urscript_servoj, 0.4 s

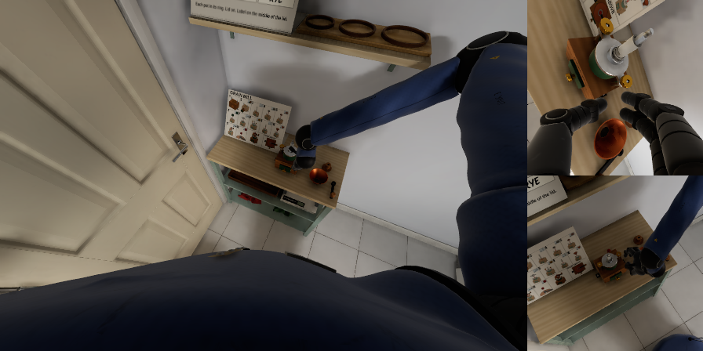R joints 91 23 -130 117 -60 -53 -138, 709 -126 164, 60 -9 -80, 60 -62 51, 21, tips 0 -24 176, 15 19 178, -15 19 178. Torso joints 930. Base. Camera 126 4 930, 51 7 -86, 13 -99 0
servoj([1.5911, 0.4077, -2.2693, 2.0497, -1.0524, -0.9243, -2.4033])
rq_move(220)
set_thumb([0.000, -0.024, 0.176])
set_index([0.015, 0.019, 0.178])
set_middle([-0.015, 0.019, 0.178])
set_torso([0.930])
set_base([0.000, 0.000, 0.0000])

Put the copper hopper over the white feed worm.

servoj([1.5880, 0.3613, -2.3124, 2.0575, -1.1513, -0.9016, -2.3230])
rq_move(221)
set_thumb([0.000, -0.022, 0.176])
set_index([0.015, 0.021, 0.179])
set_middle([-0.015, 0.021, 0.179])
set_torso([0.928])
set_base([0.000, 0.000, 0.0001])
